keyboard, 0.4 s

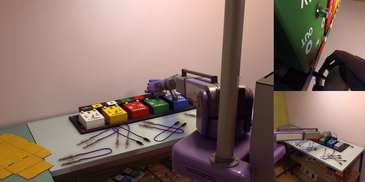R 73 719 1979, -10 48 87, -99 -1 -11, 0, tips 17 37 104, 19 56 103, 7 32 70, -8 28 64, -17 31 56. Base. Camera 797, -1 34 94, 100 2 0

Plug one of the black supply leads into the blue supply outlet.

> a1 f3 thumb -1 0 1 index 1 -1 -2
